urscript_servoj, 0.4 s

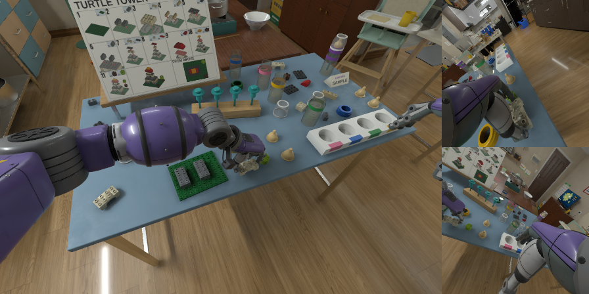R joints 18 56 34 132 65 -94 15, 387 -370 1022, 0 0 -100, 100 8 0, 96, tips 15 -12 123, 21 106 124, 4 106 125, -13 107 122. L joints 87 20 -88 87 61 -44 4, 487 -84 806, 0 0 -100, -41 91 0, 40, tips 15 -8 125, 15 -81 126, 6 -44 72, -10 -40 64. Torso joints 438. Base. Head 0 52. Camera 159 0 1314, 61 0 -79, 0 -100 0
servoj([0.3199, 0.9692, 0.5935, 2.2979, 1.1327, -1.6471, 0.2539]) # right
rq_move(0) # right
set_thumb([0.015, -0.012, 0.123]) # right
set_index([0.021, 0.106, 0.124]) # right
set_middle([0.004, 0.106, 0.125]) # right
set_ring([-0.013, 0.107, 0.122]) # right
servoj([1.5163, 0.3476, -1.5389, 1.5137, 1.0715, -0.7638, 0.0644]) # left
rq_move(150) # left
set_thumb([0.015, -0.008, 0.125]) # left
set_index([0.015, -0.081, 0.126]) # left
set_middle([0.006, -0.044, 0.072]) # left
set_ring([-0.010, -0.040, 0.064]) # left
set_torso([0.438])
set_base([0.000, 0.000, 0.0000])
set_head([0.0008, 0.9085])

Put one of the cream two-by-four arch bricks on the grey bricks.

servoj([1.5262, 0.3524, -1.5328, 1.5301, 1.0775, -0.7795, 0.0711]) # left
rq_move(191) # left
set_thumb([0.016, -0.028, 0.123]) # left
set_index([0.017, -0.062, 0.123]) # left
set_middle([0.006, -0.044, 0.067]) # left
set_ring([-0.010, -0.041, 0.059]) # left
set_head([-0.0014, 0.9058])
